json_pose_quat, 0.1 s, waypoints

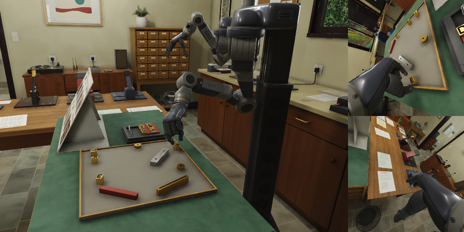R 340 -401 312, 0 0 -100, 97 -26 0, 96, tips 15 -12 123, 21 106 124, 4 106 125, -13 107 122, -28 104 102. L 316 270 52, -25 21 -95, -65 -76 0, 18, tips 15 -24 124, 15 -70 126, 6 -43 74, -10 -40 66, -21 -39 59. Base. Camera 297 1156 446, 3 -95 -32, -100 -4 2
{"right": {"position": [0.340, -0.401, 0.312], "rotation": [0.001, 0.792, 0.610, -0.002], "gripper": 0.096, "thumb": [0.015, -0.012, 0.123], "index": [0.021, 0.106, 0.124], "middle": [0.004, 0.106, 0.125], "ring": [-0.013, 0.107, 0.122], "little": [-0.028, 0.104, 0.102]}, "left": {"position": [0.316, 0.270, 0.052], "rotation": [0.056, -0.926, 0.340, 0.155], "gripper": 0.018, "thumb": [0.015, -0.024, 0.124], "index": [0.015, -0.070, 0.126], "middle": [0.006, -0.043, 0.074], "ring": [-0.010, -0.040, 0.066], "little": [-0.021, -0.039, 0.059]}, "base": [0.000, 0.000, 0.000]}

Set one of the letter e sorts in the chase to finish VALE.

{"right": {"position": [0.340, -0.402, 0.312], "rotation": [0.002, 0.790, 0.613, -0.002]}, "left": {"position": [0.316, 0.270, 0.051], "rotation": [0.057, -0.926, 0.339, 0.155], "gripper": 0.017, "index": [0.015, -0.069, 0.126], "ring": [-0.010, -0.041, 0.066]}, "base": [0.000, -0.001, -0.001]}
